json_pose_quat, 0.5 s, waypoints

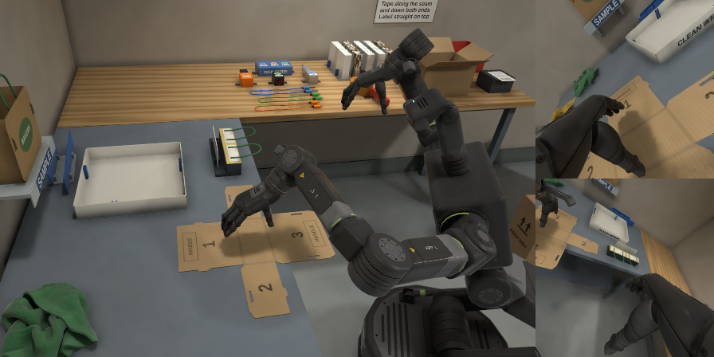R 410 -152 242, 0 0 -100, 100 0 0, 96, tips 15 -12 123, 21 106 124, 4 106 125, -13 107 122, -28 104 102. L 666 242 58, 3 2 -100, -92 -40 -3, 96, tips 15 12 123, 21 -106 124, 4 -106 125, -13 -107 122, -28 -104 102. Base. Camera 486 1058 799, 14 -80 -58, -98 -20 5
{"right": {"position": [0.410, -0.152, 0.242], "rotation": [0.001, -0.707, -0.707, 0.001], "gripper": 0.096, "thumb": [0.015, -0.012, 0.123], "index": [0.021, 0.106, 0.124], "middle": [0.004, 0.106, 0.125], "ring": [-0.013, 0.107, 0.122], "little": [-0.028, 0.104, 0.102]}, "left": {"position": [0.666, 0.242, 0.058], "rotation": [0.015, -0.836, 0.549, -0.008], "gripper": 0.096, "thumb": [0.015, 0.012, 0.123], "index": [0.021, -0.106, 0.124], "middle": [0.004, -0.106, 0.125], "ring": [-0.013, -0.107, 0.122], "little": [-0.028, -0.104, 0.102]}, "base": [0.000, 0.000, 0.000]}

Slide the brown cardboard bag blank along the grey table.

{"left": {"position": [0.669, 0.242, 0.053], "rotation": [0.015, -0.837, 0.547, -0.008]}}
